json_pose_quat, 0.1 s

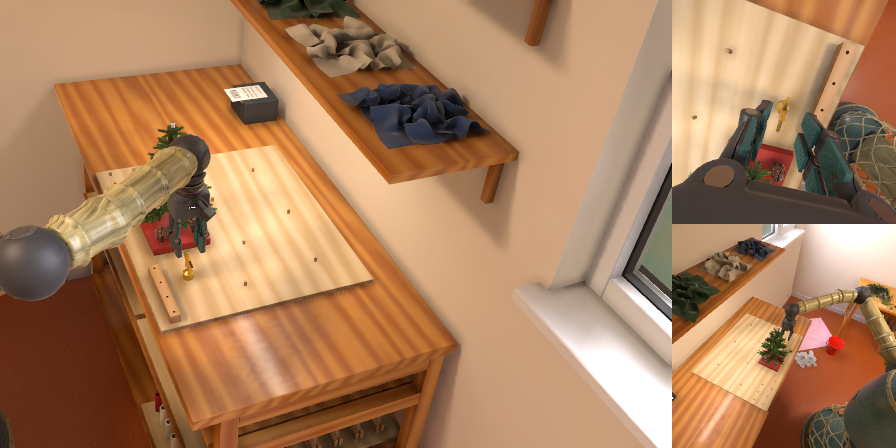R 756 -65 936, -1 -1 -100, -96 -27 1, 41. Camera 699 -1456 2084, 21 77 -61, 98 -18 12
{"arm": {"position": [0.756, -0.065, 0.936], "rotation": [0.007, 0.798, -0.602, 0.001], "gripper": 0.041}}

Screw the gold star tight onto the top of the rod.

{"arm": {"position": [0.757, -0.064, 0.931], "rotation": [0.005, 0.798, -0.603, 0.001]}}
